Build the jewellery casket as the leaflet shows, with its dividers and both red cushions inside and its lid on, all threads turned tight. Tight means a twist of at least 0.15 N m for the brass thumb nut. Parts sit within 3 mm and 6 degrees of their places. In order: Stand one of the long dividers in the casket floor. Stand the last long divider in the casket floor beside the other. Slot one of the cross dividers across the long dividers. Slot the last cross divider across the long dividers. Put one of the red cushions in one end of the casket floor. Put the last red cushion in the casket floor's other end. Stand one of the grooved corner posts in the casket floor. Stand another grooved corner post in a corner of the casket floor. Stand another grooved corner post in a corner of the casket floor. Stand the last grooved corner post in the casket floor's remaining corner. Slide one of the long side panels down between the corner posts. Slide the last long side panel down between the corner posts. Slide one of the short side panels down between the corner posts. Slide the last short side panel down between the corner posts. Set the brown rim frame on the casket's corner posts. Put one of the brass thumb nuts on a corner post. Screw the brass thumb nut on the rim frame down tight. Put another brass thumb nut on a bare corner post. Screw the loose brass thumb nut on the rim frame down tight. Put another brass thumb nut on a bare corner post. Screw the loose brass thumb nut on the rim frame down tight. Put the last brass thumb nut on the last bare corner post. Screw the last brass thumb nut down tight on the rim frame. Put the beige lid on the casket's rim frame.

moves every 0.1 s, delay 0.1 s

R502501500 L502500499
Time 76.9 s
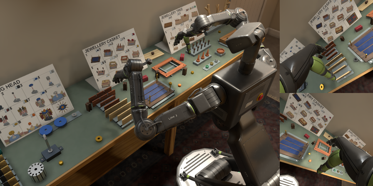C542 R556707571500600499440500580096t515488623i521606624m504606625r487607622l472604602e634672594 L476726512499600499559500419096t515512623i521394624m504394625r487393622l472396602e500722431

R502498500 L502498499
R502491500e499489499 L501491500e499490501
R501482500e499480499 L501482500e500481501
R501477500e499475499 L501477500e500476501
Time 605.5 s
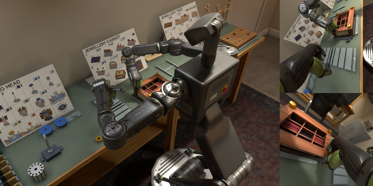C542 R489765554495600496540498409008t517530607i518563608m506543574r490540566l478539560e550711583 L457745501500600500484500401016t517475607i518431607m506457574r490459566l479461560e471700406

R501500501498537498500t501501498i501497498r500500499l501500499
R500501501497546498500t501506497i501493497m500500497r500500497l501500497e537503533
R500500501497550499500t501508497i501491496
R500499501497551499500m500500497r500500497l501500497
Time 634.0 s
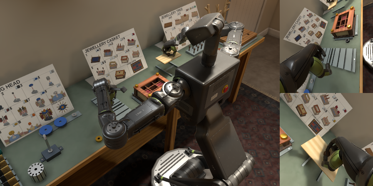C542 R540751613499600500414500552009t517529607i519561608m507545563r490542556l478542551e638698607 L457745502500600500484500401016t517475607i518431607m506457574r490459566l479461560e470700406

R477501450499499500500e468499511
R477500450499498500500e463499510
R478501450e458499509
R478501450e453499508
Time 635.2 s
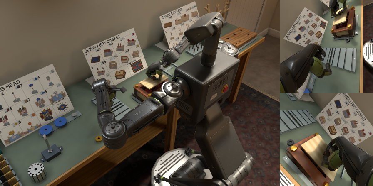C542 R515756558500600499413500549009t517529607i519561608m507545563r490542556l478542551e584702608 L457745502500600501484501401016t517475607i518431607m506457574r490459566l479461560e470699406

R502509500500500500500
hold
hold
R501500500
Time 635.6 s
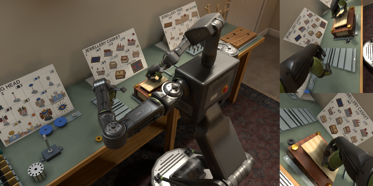C542 R515758558500600499413500549009t517529607i519561608m507545563r490542556l478542551e584704608 L457745502500600500484500401016t517475607i518431607m506457574r490459566l479461560e470700406

hold
hold
R502500500
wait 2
R502503501502501502500
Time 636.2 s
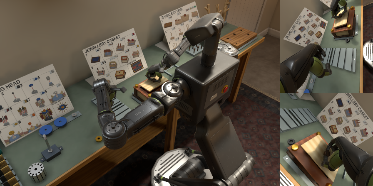C542 R515758558500600499413500549009t517529607i519561608m507545563r490542556l478542551e584703608 L457745502500600500484500401016t517475607i518431607m506457574r490459566l479461560e470700406

R502506501503502503500
R502507501502502502500
R502506500501501501500
R501504500
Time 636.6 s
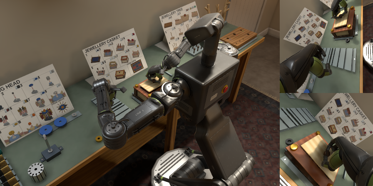C542 R515760558497600502414497551009t517529607i519561608m507545563r490542556l478542551e584706607 L457745502500600500484500401016t517475607i518431607m506457574r490459566l479461560e470700406

hold
hold
hold
hold
hold
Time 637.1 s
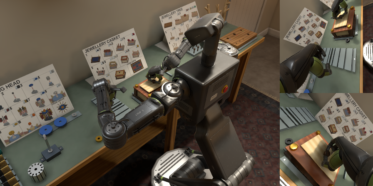C542 R515760558497600502414496551009t517529607i519561608m507545563r490542556l478542551e584706607 L457745502500600500484500401016t517475607i518431607m506457574r490459566l479461560e470700406

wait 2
R501502499
R501503499t500502498i501491494r500501500
R502504500
R502504500
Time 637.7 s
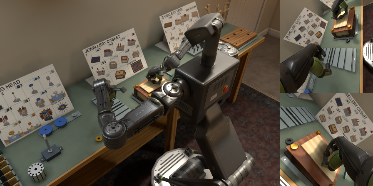C542 R515761558497600502414496551010t517528607i518560607m507545563r490543556l478542551e583707607 L457745502500600500484500401016t517475607i518431607m506457574r490459566l479461560e470700406

R501505500t500504498i502490495
R501505500t499505497i502489494
R501500500
hold
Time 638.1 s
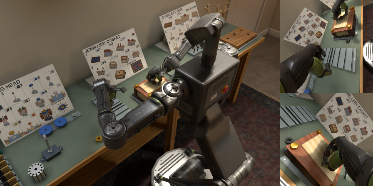C542 R515762558497600502414496551009t517529607i518560607m507545563r490543556l478542551e584707607 L457745502500600500484500401016t517475607i518431607m506457574r490459566l479461560e470700406

hold
hold
hold
hold
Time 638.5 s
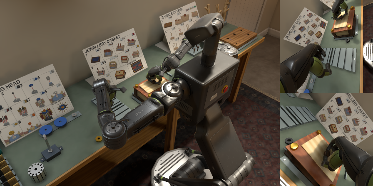C542 R515762558497600502414496551009t517529607i518560607m507545563r490543556l478542551e583707607 L457745502500600500484500401016t517475607i518431607m506457574r490459566l479461560e470700406

hold
Rt499504497i502490495
Rt499503497
Ri502491495
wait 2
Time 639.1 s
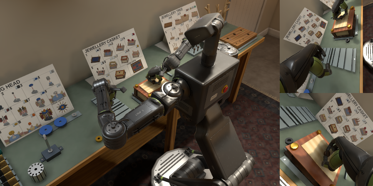C542 R515762558497600502414496551009t517529607i518560607m507545563r490543556l478542551e583707607 L457745502500600500484500401016t517475607i518431607m506457574r490459566l479461560e470700406

hold
hold
hold
R502501500
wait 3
R501497500499500499500
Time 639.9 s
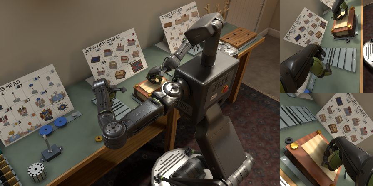C542 R515762558497600502414496551009t517529607i519560607m507545563r490543556l478542551e584707607 L457745502500600500484500401016t517475607i518431607m506457574r490459566l479461560e470700406

R501495500497500498500
R501495501496501498500
R501496501497501499500
R501498500
